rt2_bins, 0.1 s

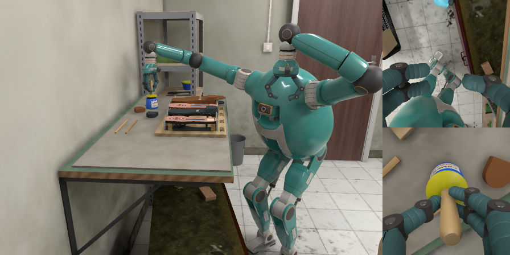R 513 -544 118, 2 3 -100, 96 28 3, 6, tips 0 -13 145, 12 11 146, -12 10 145. L 367 272 199, 0 0 -100, 65 -76 0, 35, tips 0 27 130, 12 -26 131, -12 -26 131. Base. Camera 1247 993 466, -52 -79 -33, -84 55 -1

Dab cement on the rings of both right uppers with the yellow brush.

0 128 128 125 128 128 128 255 128 128 128 128 128 128 128 128 128 128 128 128 128 128 128 184 128 128 128 128 128 128 128 128 128 128 128 128
